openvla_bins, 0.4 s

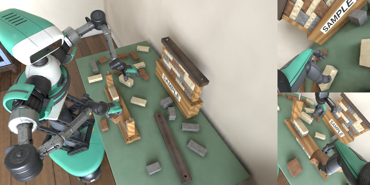R -140 123 1046, 1 64 77, 70 -55 45, 38, tips 15 20 124, 23 73 125, 6 73 125, -10 42 56, -22 42 51. L -52 -100 1283, -9 49 87, -88 36 -30, 64, tips 15 -7 124, 24 -86 125, 6 -87 126, -10 -40 66, -21 -39 59. Base. Camera 1837, 0 -63 -78

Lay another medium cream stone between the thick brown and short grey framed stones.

131 85 184 128 154 163 61 128 128 128 128 128 128 128 128 128 128 128 128 128 128 128 150 72 170 121 110 99 171 128 128 128 128 128 128 128 128 128 128 128 128 128 128 128 128 128 128
